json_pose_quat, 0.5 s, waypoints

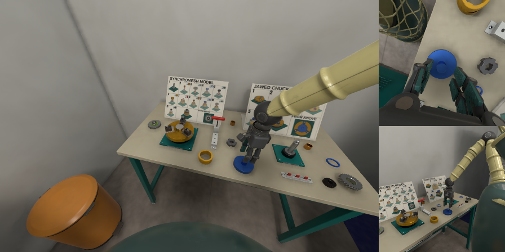R 511 -257 90, 1 0 -100, 100 -7 1, 50. Base. Camera 135 2 567, 77 3 -64, 3 -100 0
{"arm": {"position": [0.511, -0.257, 0.090], "rotation": [0.002, 0.731, 0.682, 0.003], "gripper": 0.050}, "base": [0.000, 0.000, 0.000]}

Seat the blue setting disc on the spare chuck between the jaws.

{"arm": {"position": [0.510, -0.257, 0.042], "rotation": [0.001, 0.731, 0.683, 0.001]}}
